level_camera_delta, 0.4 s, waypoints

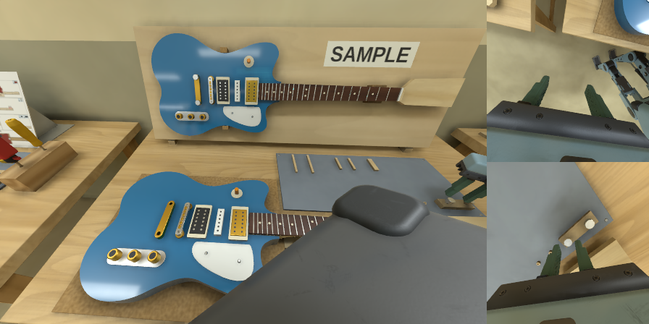R 624 397 264, 1 100 -1, 84 -1 -54, 28. L -464 272 -92, 0 100 -1, 100 0 -8, 70. Base. Head -32 45. Camera 1304, 0 71 71, 100 0 0

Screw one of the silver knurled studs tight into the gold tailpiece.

R500524500 L500500500500500500499 B500500500 E501500
